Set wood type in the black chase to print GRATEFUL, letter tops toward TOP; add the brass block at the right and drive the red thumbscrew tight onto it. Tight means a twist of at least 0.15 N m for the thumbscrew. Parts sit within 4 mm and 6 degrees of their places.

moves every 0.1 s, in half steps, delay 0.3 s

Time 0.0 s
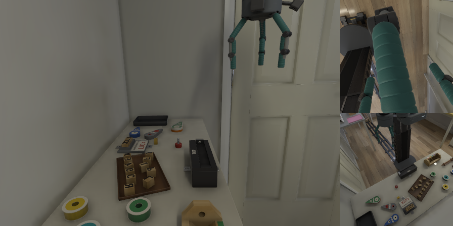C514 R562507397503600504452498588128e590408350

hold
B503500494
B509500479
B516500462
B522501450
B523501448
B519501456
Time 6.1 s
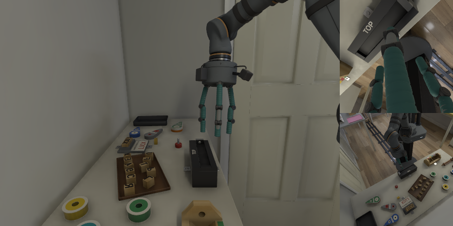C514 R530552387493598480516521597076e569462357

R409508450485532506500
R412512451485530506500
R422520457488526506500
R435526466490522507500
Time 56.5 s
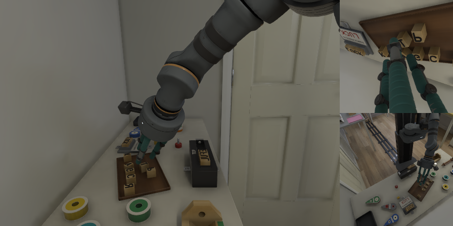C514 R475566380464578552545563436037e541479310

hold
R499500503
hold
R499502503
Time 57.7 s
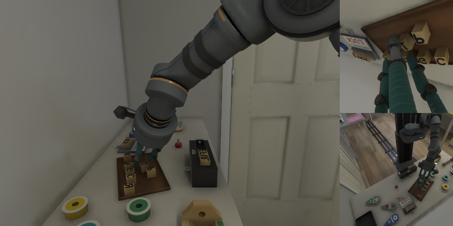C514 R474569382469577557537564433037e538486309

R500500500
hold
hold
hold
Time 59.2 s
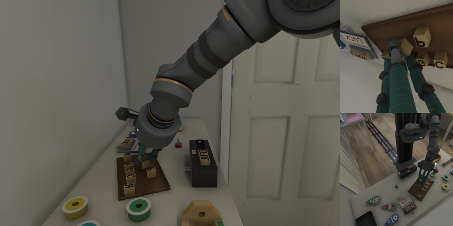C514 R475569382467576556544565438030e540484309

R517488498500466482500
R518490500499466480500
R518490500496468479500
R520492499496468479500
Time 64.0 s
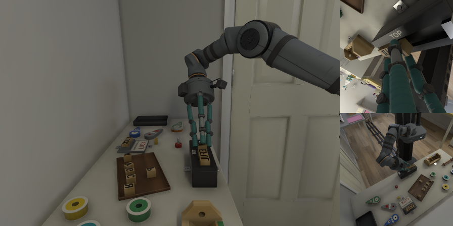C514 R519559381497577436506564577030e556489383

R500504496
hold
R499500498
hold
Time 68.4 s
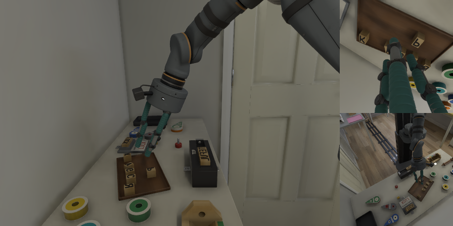C514 R477561381459591510589542481037e547466341

R475510499507534514500
R475512499507534514500
R474512498509534513500
R472510499508534512500
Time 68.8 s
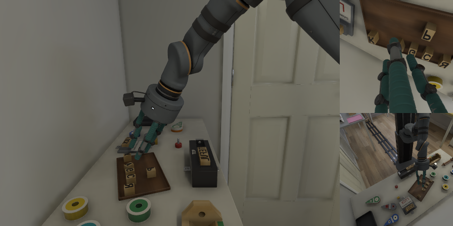C514 R471563381454585525577553463037e544466333

R477510499505532509500
R486510503504528507500
R490508507505522504500
R491504505504516503500
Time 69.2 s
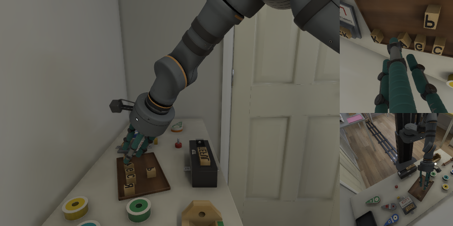C514 R465565380454579541560562449037e538473321

hold
hold
hold
hold
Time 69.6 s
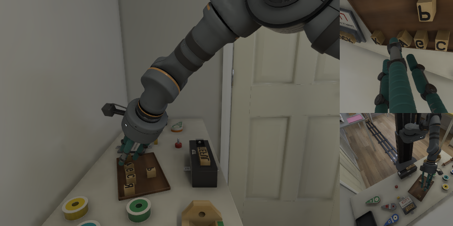C514 R462567380457577548550564442037e535482314

R498504505502502499500
R498508510502504499500
R498510510
R498514505
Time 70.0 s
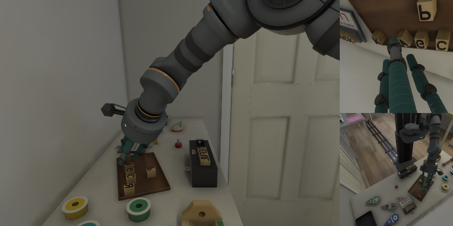C514 R462567381458576549549564442037e535483313

R498520501
R499520498500500500488
R500514500
R501506502
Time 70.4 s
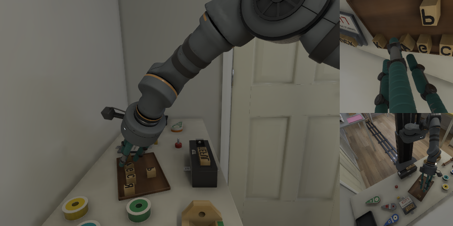C514 R462569382459576550549565441037e534485314

hold
hold
R500492500
R503484501500498500505
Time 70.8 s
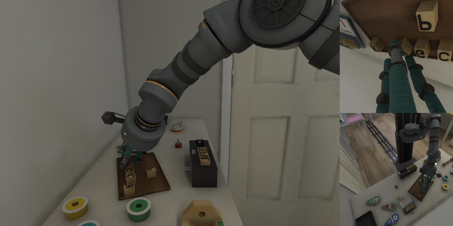C514 R462572382459576550549565441030e533487314

R507482501503490496500
R516486501505480493500
R521486501505472488500
R522486500505468484500
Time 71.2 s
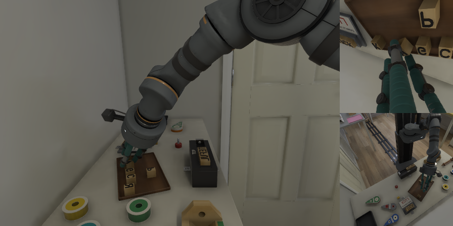C514 R462570382458576549550565442030e534486314

R523486501504466482500e512438545
R525488501502466481500
R528488501499468480500
R527490500498468479500
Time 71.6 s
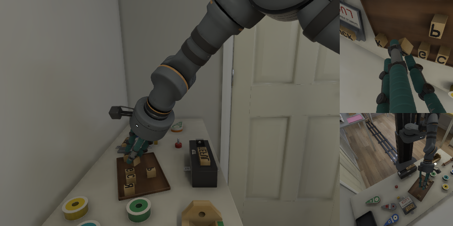C514 R467566382456578544567561458030e537477318

R523490497498468479500
R522490500498468479500
R524490499497468477500
R524488499495468478500
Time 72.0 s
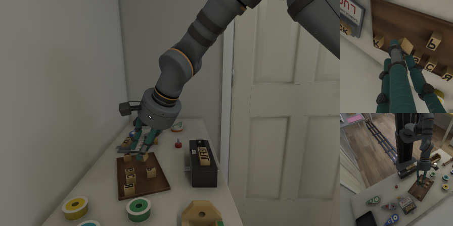C514 R473564383459584535583550477030e541468328

R523488501496468479500
R525490501496468479500
R525492501496468479500
R528490501497468481500
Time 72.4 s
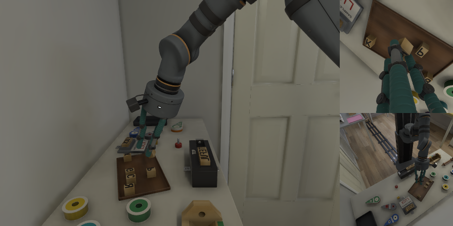C514 R477562383466590526593537495030e544465334

R528490501495468482500
R530490500494466485500
R530492502492464488500
R532490501489464492500
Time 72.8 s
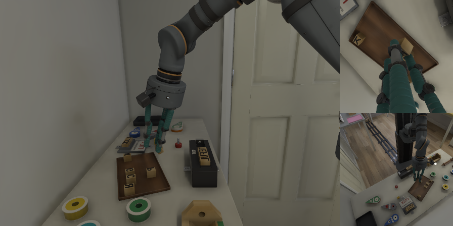C514 R484559383476596515596521520030e546466340

R532490501488466495500
R532492501487466498500
R532492501484466499500
R533492503483466502500
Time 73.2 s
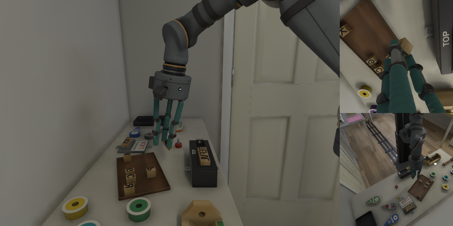C514 R491557383481598503589515544030e548466345

R531492504482466505500
R530494502480468506500
R530494502479468507500
R530494505480468508500
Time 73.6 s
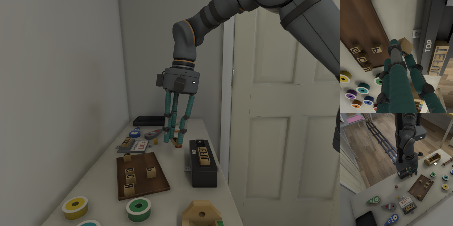C514 R498555384482598488575522563030e553467353

R530494505480470508500
R529496503480470508500
R529496503480470508500
R529498503480468508500
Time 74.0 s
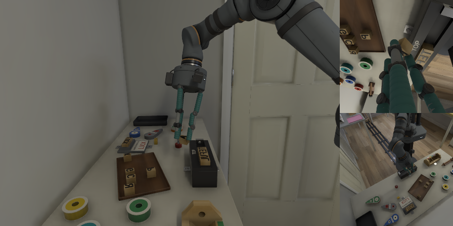C514 R504553384482594471559534574030e556471364

R527500504480468510500
R527502504480468510500
R529504503482468509500
R529506503485468510500
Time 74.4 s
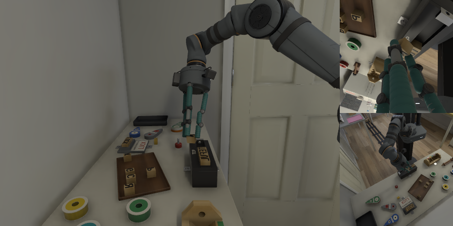C514 R511552385486586451535550579030e558478374

R525506501488472508500
R519506502492478506500
R509512500495488503500
R504518498
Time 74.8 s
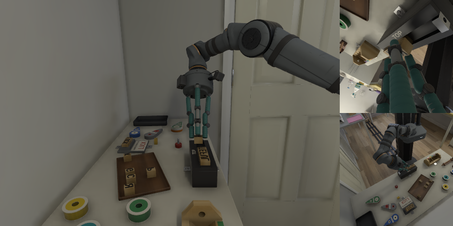C514 R516553386492580440515561578030e558489384

R499516498
R500512500
hold
hold
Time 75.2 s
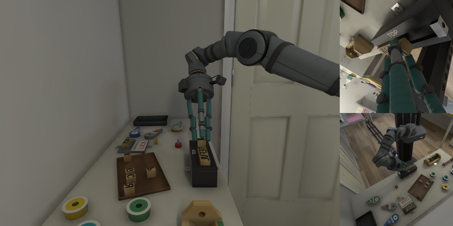C514 R519556386496577436505564576030e557494387

R500500500
hold
hold
R500502500
R501506497497500499500
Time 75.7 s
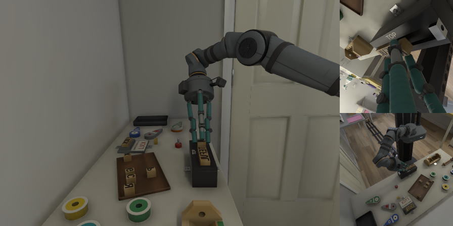C514 R519557386496577436505564577030e557494387

R501508497
R499510498
R499512498
R499512498
R499508498
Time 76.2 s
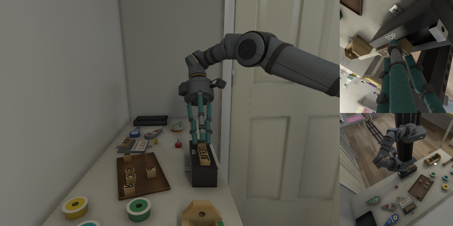C514 R519558386496576435506565576030e557495387

hold
R501502497
hold
hold
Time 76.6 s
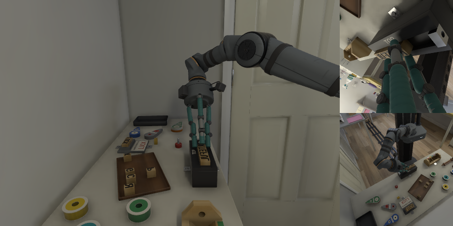C514 R519561385496576435506565576030e556495387

hold
R500502500499500498510
R500502500499500498507
hold
hold
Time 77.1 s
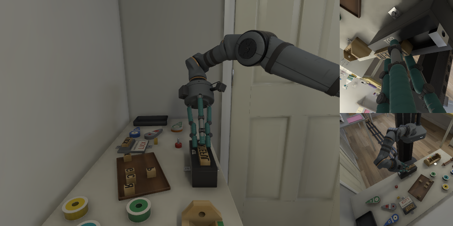C514 R519561385496576435505565576030e557495387

R500496500
R500492500
R500484500
R500478500
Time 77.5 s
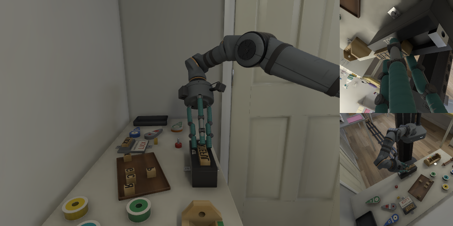C514 R519561385497576435506565576037e556495387

R486478491503498501500
R464482478508494503500
R442488462513490502500
R428494452515488503500
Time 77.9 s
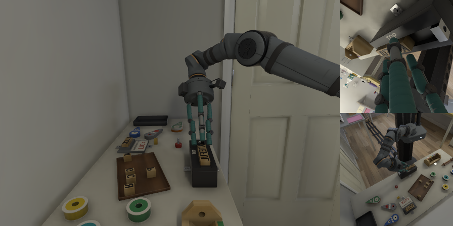C514 R519558385497576435506565576037e557494387

R422502450518488504500
R421510451518486504500
R421516451518486504500
R421522451519488506500
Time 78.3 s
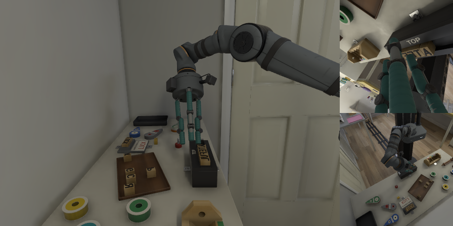C514 R508555378499581441499559581037e549491379

R423526452519488506500
R424530454519488506500
R427532455516488505500
R434530460513490504500
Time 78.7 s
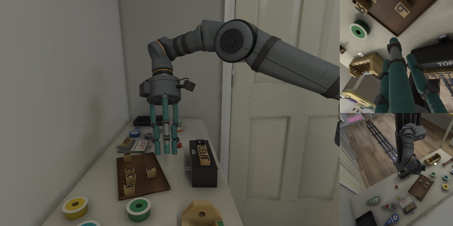C514 R492558368502588452490548587037e537492367

R449526470513492504500
R463520481509494504500
R478512489505498502500
R490504498
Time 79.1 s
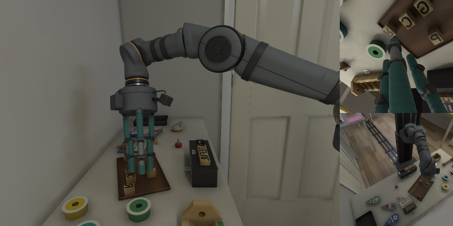C514 R477564357503593463480537591037e525497356

R496500500501500502500
hold
hold
hold
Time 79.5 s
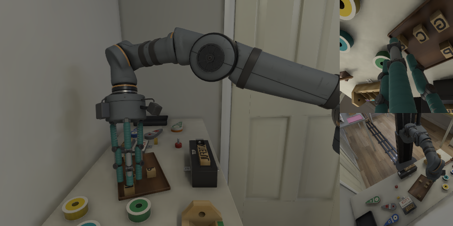C514 R469568353503595469477531592037e521500352

R499502498
R498506496498502501500
R498510496
R499514498500500500500
R498518496
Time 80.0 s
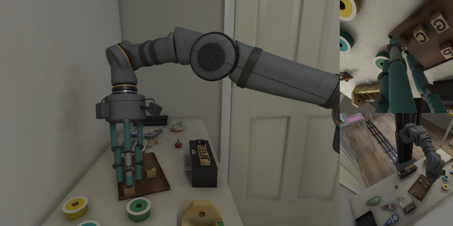C514 R469568353503595469476530592037e521500352

R499520498500500500488
R501514502
R501506502
hold
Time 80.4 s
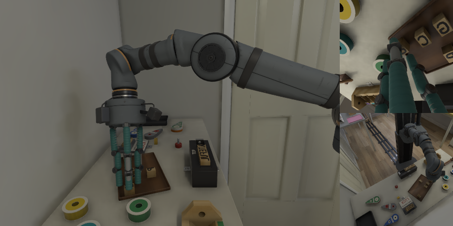C514 R469570353502595469477531592037e521500352

hold
R500492500
R500482500500502500504
R504480503500510500500
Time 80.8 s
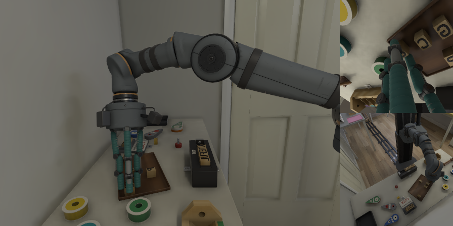C514 R469573353502595469477531592030e522501353

R510486506500522500500e527474513
R515488512500530500500
R517488516500534500500
R515488512500536500500
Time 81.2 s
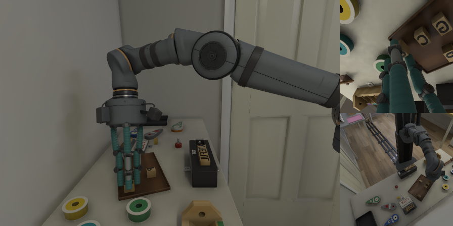C514 R469570353501595469480531593030e523499353

R517488511500538500500
R518488513498538501500
R517488516498536501500
R516488514500536500500
